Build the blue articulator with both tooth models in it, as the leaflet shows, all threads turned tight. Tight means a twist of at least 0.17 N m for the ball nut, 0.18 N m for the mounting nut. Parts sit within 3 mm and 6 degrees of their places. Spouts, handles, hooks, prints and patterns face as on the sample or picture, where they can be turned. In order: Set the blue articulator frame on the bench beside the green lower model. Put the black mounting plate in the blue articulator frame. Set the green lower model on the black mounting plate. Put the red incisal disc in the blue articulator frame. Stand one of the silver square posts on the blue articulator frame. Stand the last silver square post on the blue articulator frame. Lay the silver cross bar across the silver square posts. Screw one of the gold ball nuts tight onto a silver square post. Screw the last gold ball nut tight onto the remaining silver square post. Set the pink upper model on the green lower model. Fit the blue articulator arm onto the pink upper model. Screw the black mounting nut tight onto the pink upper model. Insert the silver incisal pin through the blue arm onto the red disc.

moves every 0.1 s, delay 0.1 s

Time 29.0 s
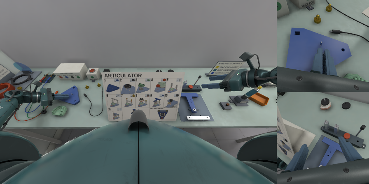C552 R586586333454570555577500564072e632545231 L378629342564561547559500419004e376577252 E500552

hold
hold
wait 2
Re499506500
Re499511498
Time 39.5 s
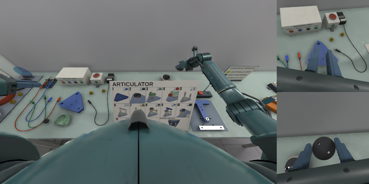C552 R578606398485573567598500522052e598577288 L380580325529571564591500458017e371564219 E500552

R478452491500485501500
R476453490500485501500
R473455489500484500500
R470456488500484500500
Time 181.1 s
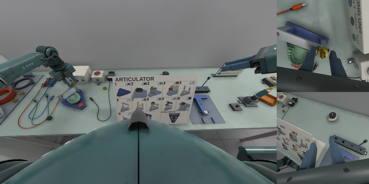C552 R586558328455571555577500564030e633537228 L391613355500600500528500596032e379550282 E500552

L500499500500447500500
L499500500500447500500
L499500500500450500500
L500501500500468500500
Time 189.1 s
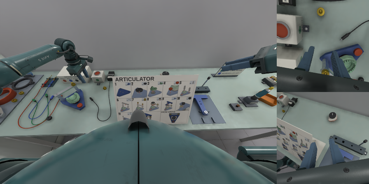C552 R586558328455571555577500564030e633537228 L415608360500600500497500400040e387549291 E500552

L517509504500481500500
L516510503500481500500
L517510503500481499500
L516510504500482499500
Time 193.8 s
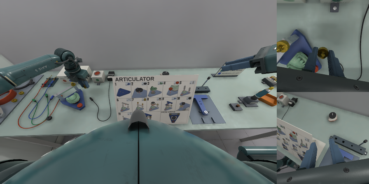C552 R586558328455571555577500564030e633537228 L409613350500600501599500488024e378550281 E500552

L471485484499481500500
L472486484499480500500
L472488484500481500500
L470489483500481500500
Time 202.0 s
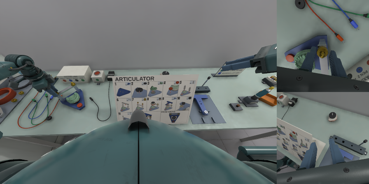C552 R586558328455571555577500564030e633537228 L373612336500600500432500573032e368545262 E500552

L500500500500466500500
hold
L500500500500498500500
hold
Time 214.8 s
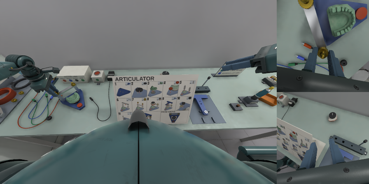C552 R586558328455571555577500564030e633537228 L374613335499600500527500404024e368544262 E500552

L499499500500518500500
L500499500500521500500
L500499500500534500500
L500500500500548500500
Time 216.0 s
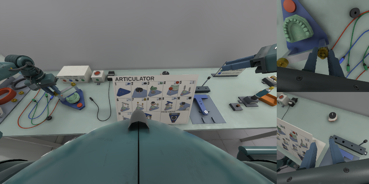C552 R586558328455571555577500564030e633537228 L373613336499600501405500469029e368545262 E500552

hold
L500500500499497500500
L500500500500478500500
L500500500500457500500
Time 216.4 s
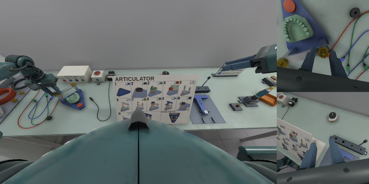C552 R586558328455571555577500564030e633537228 L373613336499600500407499464032e368545262 E500552

L500500499500447500500e500497501
L500500500501446500500
L500500500501446501500
L500500500500446501500
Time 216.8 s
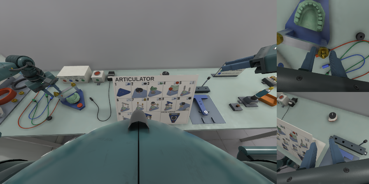C552 R586558328455571555577500564030e633537228 L373613335500600500459500409032e368545262 E500552

L500500500500447500500
L500500500501445500500
L500500500501446500500
L500500500500448500500
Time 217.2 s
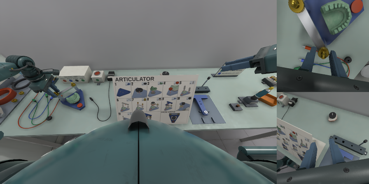C552 R586558328455571555577500564030e633537228 L373613335499600500538500407032e368545262 E500552

L500500500500461500500
L500500500500474501500
L500500500500481501500
L501500500500483500500
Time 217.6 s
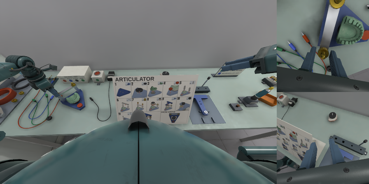C552 R586558328455571555577500564030e633537228 L373613335499600500579501439032e368546262 E500552

L500500500500482500500
L500500500500479500500
L500500500501468500500
L500500500501455500500e499497499
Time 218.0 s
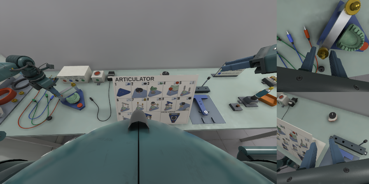C552 R586558328455571555577500564030e633537228 L374613335499600500594500466032e368546262 E500552

L500500500500448500500
L500499500500445500500
L500500500500446501500
L500500500500446501500
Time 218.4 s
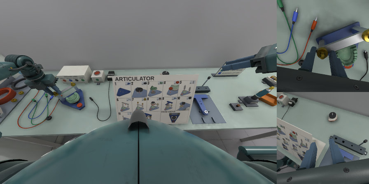C552 R586557328455571555577500564030e633537228 L373613335500600500591500542032e368545262 E500552

L500500500501446500500
L500500500501446500500
L500500500500446501500
L500500500500445501500
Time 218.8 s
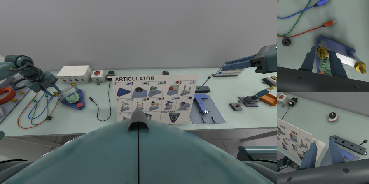C552 R586557328455571555577500564030e633537228 L373613335500600500533500594032e368546262 E500552

L500500500500446500500e500496500
L500500500501445500500
L500500500501445500500
L500501500500450500500
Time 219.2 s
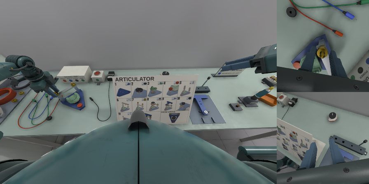C552 R586558328455571555577500564030e633537228 L373613336499600500463499593032e368545262 E500552

L500500500500469500500
L500500500500488500500
hold
hold
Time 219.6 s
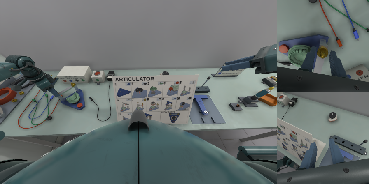C552 R586558328455571555577500564030e633537228 L373613335499600500424499565032e368546262 E500552

L500500500500500500483
hold
hold
hold
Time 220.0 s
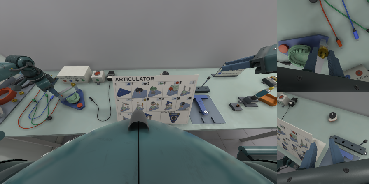C552 R586558328455571555577500564030e633537228 L373613335499600500424499565024e368546262 E500552

hold
hold
L500500500500522500500
L500500500499544500500
L500500500499553500500
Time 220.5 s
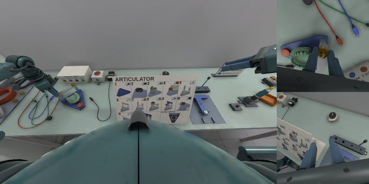C552 R586558328455571555577500564030e633537228 L373613336499600500449500586023e368546262 E500552

L500500500499552500500
L500500500500553500500
L500500500500553500500
L500500500499553500500
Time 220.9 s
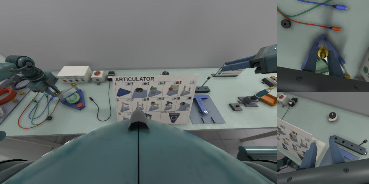C552 R586558328455571555577500564030e633537228 L374613335500600500524500597023e368546262 E500552

L500500500499553500500
L500500500499553500500
L500500500499553500500
L500500500499553500500e500497501
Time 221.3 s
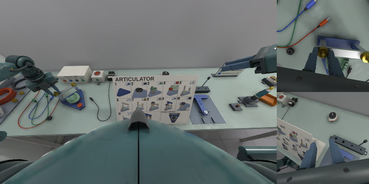C552 R586558328455571555577500564030e633537228 L374613335500600500586500552023e368546262 E500552

L500500500500553500500
L500500500500554500500
L500500501499554500500
L500500501499553501500
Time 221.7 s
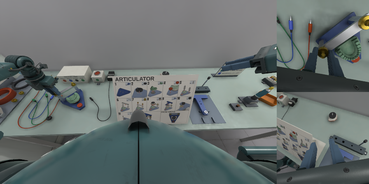C552 R586558328455571555577500564030e633537228 L374613335500600500597500475023e368545262 E500552

L500500501500552500500
L500500501500552500500
L500500501500553500500
L500500501500553500500
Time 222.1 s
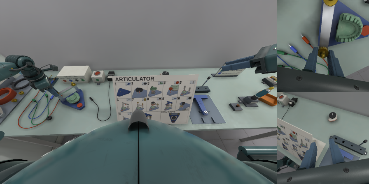C552 R586558328455571555577500564030e633537228 L373613335499600500551500414023e368546262 E500552

L500500500500553500500
L500500500500553500500e500497501
L500500500500551500500
L500500500500543500500
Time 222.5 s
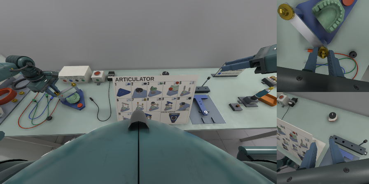C552 R586558328455571555577500564030e633537228 L373614335499600500476500403023e368546262 E500552

L500500500500532500500
L500502501499525500500
L500504500499521500500
L500506500500516500500
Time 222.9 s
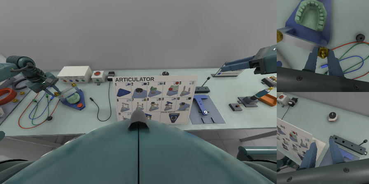C552 R586559328455571555577500564030e633537228 L373614336500600500439500420023e368546262 E500552

L501508500500513500500
L501508500499511500500
L501508500499509500500
L501508500499505500500
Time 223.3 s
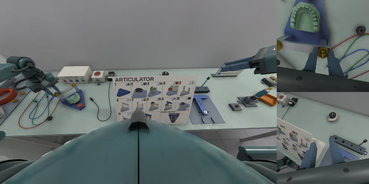C552 R586559328455570555577500564030e632537228 L373614336499600501427500432023e368546262 E500552

L501508500499502500500
hold
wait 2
L501508500499504500500
L501508500499507500500
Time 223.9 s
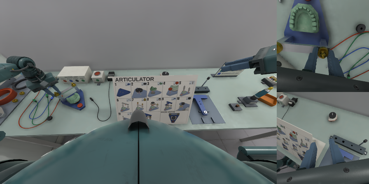C552 R586559328455570555577500564030e632537228 L373614336499600501425500433023e368546262 E500552

hold
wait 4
L501510500
L501512500499501500500
L501512500499504500500
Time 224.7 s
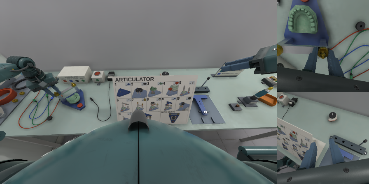C552 R586558328455570555577500564030e632537229 L373614336499600501422500438023e368546262 E500552

L501512500499506500500
hold
hold
hold
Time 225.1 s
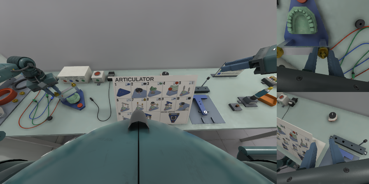C552 R586559328455570555577500564030e632537229 L373614336499600501419499442023e368546263 E500552

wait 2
L501506500
L501502500499499500513
L501501500
L501500500500499500500
hold
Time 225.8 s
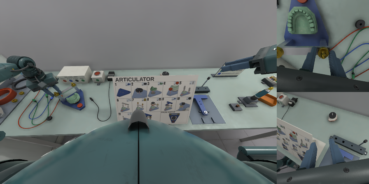C552 R586558328455571555577500564030e633537228 L374614335499600500419499441036e368546262 E500552

hold
hold
R497498506500500500540 L499496500
R494495513500500500540 L500491500
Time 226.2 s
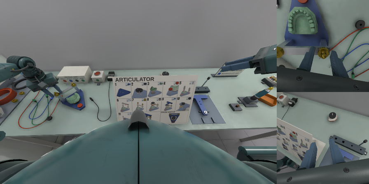C552 R586558328455571555577500564030e633537229 L374614335499600500419499441036e368546262 E500552

R489494525500499500540 L501484500500499499500
R485495536500499500534 L502480500501497499500
R481500543500499500500 L506480501502493498500
R479506547 L512483501503490496500
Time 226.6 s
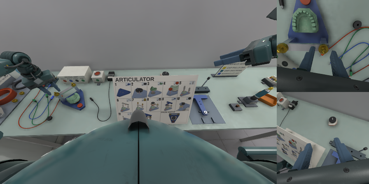C552 R581556340454571554576500565061e633535246 L374607335500600501421501438036e367544260 E500552

R479513547501499500500 L516486501504486495500
R480519545501499500500 L518489501505484494500
R481525544501499500500 L520490501505483493500
R482529542 L521491501504482492500
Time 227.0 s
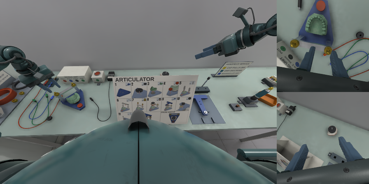C552 R572562360453570553575500566073e627536266 L381601336507599509437511424036e366542257 E500552

R484534539500499500500e483507535 L521492502504482492500
R484537536e482510531 L522493501503483492500
R486540532501499500500e482514527 L521493501503484491500
R488544529e481515526 L522493501503483491500
